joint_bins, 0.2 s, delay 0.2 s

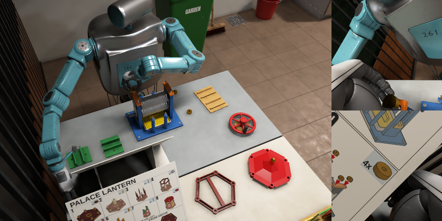R joints 79 45 -45 45 64 -61 -9, 688 -486 69, 0 0 -100, 100 0 0, 47, tips 15 16 124, 21 78 125, 4 78 125. L joints 101 2 -65 83 116 -92 -48, 381 -83 246, -2 0 -100, 71 71 -1, 21, tips 16 -27 124, 21 -63 125, 4 -64 125. Torso joints 219. Base. Camera 1345 -328 1246, -59 25 -76, 40 92 0

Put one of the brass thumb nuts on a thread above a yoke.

128 128 128 128 128 128 128 125 128 128 128 128 128 128 128 128 128 126 129 127 129 127 129 127 15 128 128 128 128 128 128 128 128 128 128 128 128 128
